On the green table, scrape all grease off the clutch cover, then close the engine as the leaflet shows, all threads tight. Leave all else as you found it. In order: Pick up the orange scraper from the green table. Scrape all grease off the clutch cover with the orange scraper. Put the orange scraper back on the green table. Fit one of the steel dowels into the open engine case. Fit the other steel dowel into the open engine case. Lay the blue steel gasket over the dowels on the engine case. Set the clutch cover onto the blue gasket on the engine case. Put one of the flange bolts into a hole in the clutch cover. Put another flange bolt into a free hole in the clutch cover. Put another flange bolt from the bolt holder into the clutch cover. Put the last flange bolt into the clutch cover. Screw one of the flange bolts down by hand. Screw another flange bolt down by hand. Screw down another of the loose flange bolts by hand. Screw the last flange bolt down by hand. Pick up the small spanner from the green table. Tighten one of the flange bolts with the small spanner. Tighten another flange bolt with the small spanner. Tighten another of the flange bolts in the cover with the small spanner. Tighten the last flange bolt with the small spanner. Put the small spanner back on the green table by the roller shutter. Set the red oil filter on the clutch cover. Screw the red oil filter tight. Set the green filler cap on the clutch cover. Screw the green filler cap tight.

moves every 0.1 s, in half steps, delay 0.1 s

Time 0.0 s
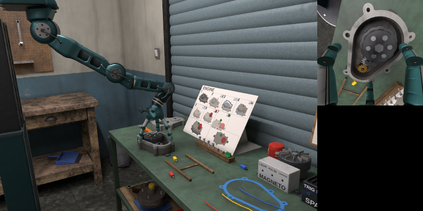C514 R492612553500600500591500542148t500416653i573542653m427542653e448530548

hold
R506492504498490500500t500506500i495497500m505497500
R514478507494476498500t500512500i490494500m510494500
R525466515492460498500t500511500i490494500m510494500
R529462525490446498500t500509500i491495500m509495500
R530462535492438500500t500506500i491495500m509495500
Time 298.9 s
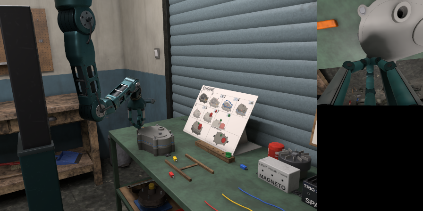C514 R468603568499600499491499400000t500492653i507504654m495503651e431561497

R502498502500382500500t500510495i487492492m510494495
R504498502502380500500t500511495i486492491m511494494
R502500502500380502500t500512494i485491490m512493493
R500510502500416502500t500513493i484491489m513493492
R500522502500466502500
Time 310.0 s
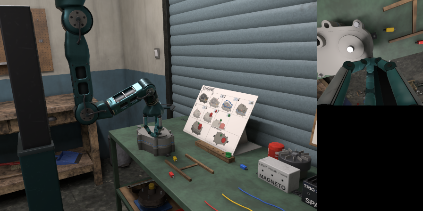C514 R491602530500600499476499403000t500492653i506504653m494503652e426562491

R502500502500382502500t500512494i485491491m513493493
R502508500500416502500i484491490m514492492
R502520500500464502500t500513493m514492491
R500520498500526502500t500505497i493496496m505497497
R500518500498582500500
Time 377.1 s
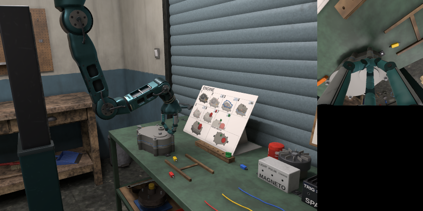C514 R511603541500600499433499425000t500493653i504502651m494504652e443560499

R500494500500452500500t500525484i471483477
R502496500500404500500t500525483i470483475m530483474
R502498500502384500500
R502498500502380500500
R504498500502380500500
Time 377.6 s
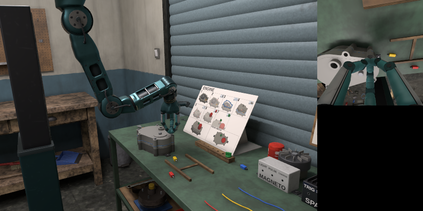C514 R511602541500600499493499400000t500493653i504503652m494504652e448559500

R504502502500392502500
R502514502500434502500
R500522500500488502500t500519488i477487483m523487482
R498522498500552500500t500512493i485491490m515491490
R498522498498598500500t500505497i494496497m506496497
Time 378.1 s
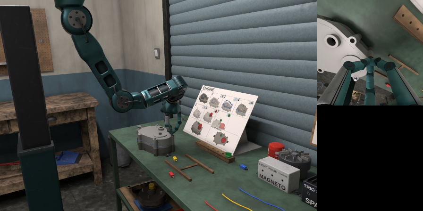C514 R511603541500600500547500412000t500493653i505503652m494503652e459554503

R498522498498620502500t500503498i497498498m503498498
R498522498498622502500
R496522498498622500500i497498499m503498499
R496518498500612500500t500504498i497499499m502499499
R496506498500568500500i498499499
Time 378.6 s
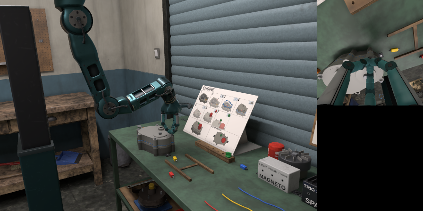C514 R512603541500600499446499416000t500491653i505503651m494504651e445559500

R496496500500514500500t500503498
R498494500500452500500
R500496498500406500500t500513492i485492490m515491490
R502496498502386500500t500522486i475486480m525485480
R502498500502380500500t500525484i471483476m529483476
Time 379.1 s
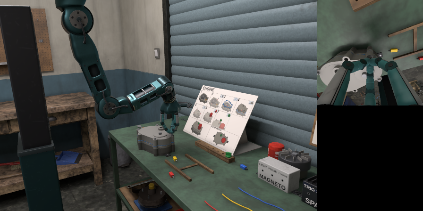C514 R511603541499600499471499404000t500493652i505503651m493504651e445559499

R504500502500380500500
R504502502500392502500
R502514502500434502500
R500522500500488502500t500521487i475485480m525486481
R498520498500550500500t500514491i482490488m517490488
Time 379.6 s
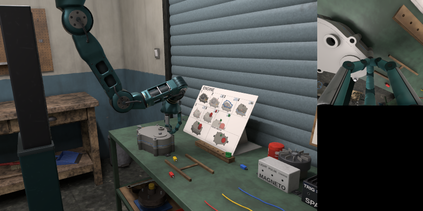C514 R511603541500600499552500415000t500493652i505503651m494503651e459554503

R498520498498598500500t500508496i490494495m509495495
R498520498498620502500t500502499i497499500m502499500
R498520498498622502500i498499499m502499499
R496520498498622500500t500502498m502499499
R496520498500612500500t500503498
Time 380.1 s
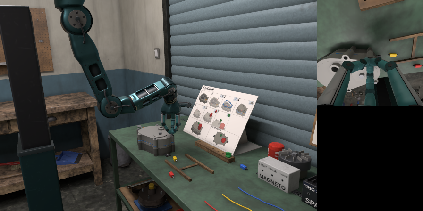C514 R512603541500600499465499406000t500491653i505503651m494504651e448559500

R496518498502568500500i498499500m501499500
R496518500500526500500i499499500
R496518500
Rm501500500
R496514500t500503498
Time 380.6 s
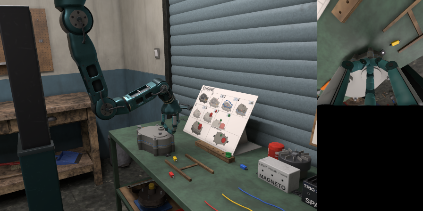C514 R512603541500600500430500429000t500491652i505503650m493504650e442560499

R496504500i499500500
R496494500500490502500m500500499
R498492498500446500500t500502499m501499499
R500494498500404500500
R502496500500384500500
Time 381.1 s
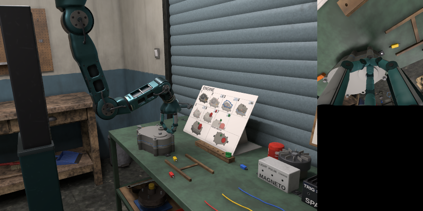C514 R511603541499600499451499413000t500491652i506504651m492505651e443560499

R502498500502380500500
R504500500502380502500t500503499
R504504502500392502500m502499499
R502514502500436502500
R498522500500488502500
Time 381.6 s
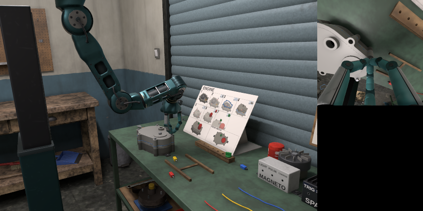C514 R511603541500600499550499413000t500492652i507504651m492505651e458555503

R498518498500550500500m503499499
R498516498498598500500t500506497i493496497m507496497
R496516498498620502500t500508497i491495497m509495497
R496516498498622502500t500509496i490494495m511494495
R496516498500622500500t500509496i488493494m512493495
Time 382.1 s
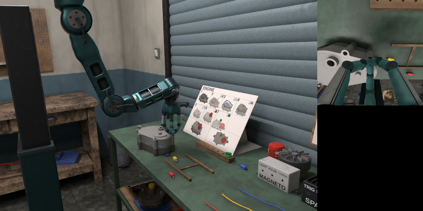C514 R512604541500600499486499401000t500493652i507504651m492504651e451558501

R496514498500612500500t500510495i486492493m513492493
R496502500500568500500t500511494i485491492m515492492
R496492500500514500500t500512494i484491491m515491491
R498492502500452500500t500513494i483490490m516491491
R500494502500404500500t500514493i482490489m516491490
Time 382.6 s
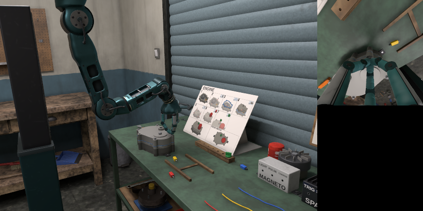C514 R511603541499600499436499423000t500493652i506503652m494504651e442560499

R502496500500384500500
R502498500502380500500t500515492i482489488m517490489
R504500500502380502500t500516491i480489487m519489488
R504502500502392502500t500517491i479488486m520489487
R502514500500434502500t500517490i478487485m521488486
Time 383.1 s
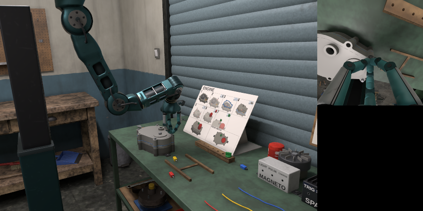C514 R511602541500600499536499407000t500493653i506503653m494503652e455556502

R500524500500488500500t500518489i478487483m521488484
R498524500498550500500t500511493i486492491m513492491
R498524500498598502500t500504497i495497497m505497497
R498522500498620502500t500503498i496498498m504498498
R496522500498622502500
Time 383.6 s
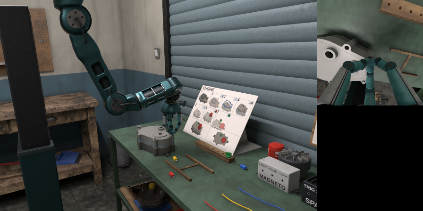C514 R512603541501600500508500400000t500492653i505503651m493504653e454556502

R496520498500622502500t500508496i492495497m509495495
R496516500500612500500t500509496i491495496m511494494
R496504500500568500500t500510495i489494495m512493493
R496494500500514500500t500511495i488493494m513492493
R498494500500452500500t500512494i486492492m514492491
